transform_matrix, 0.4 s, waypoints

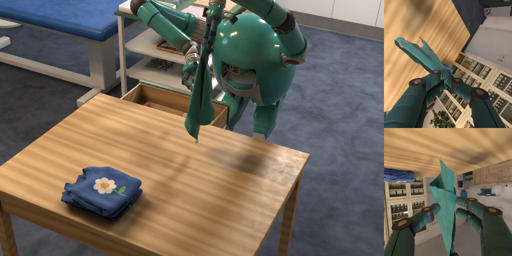R 567 -8 965, 80 55 -24, -57 82 1, 27, tips 0 -22 145, 12 22 147, -12 21 147. L 665 72 1196, 67 14 -73, 61 46 64, 0, tips 0 2 145, 12 -3 147, -12 -4 147. Base. Camera 2224 766 1978, -75 -36 -55, -45 89 2
right matrix: -0.204 -0.567 0.798 0.567 -0.134 0.823 0.551 -0.008 -0.970 0.006 -0.244 0.965; gripper: 0.027; thumb: 0.000 -0.022 0.145; index: 0.012 0.022 0.147; middle: -0.012 0.021 0.147
left matrix: -0.432 0.608 0.667 0.665 0.874 0.464 0.144 0.072 -0.222 0.645 -0.731 1.196; gripper: 0.000; thumb: 0.000 0.002 0.145; index: 0.012 -0.003 0.147; middle: -0.012 -0.004 0.147
base: 0.000 0.000 0.000

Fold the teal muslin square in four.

right matrix: -0.203 -0.569 0.797 0.567 -0.134 0.822 0.553 -0.008 -0.970 0.006 -0.243 0.965; index: 0.012 0.021 0.146; middle: -0.012 0.021 0.146
left thumb: 0.000 -0.014 0.136; index: 0.012 0.011 0.140; middle: -0.012 0.012 0.140
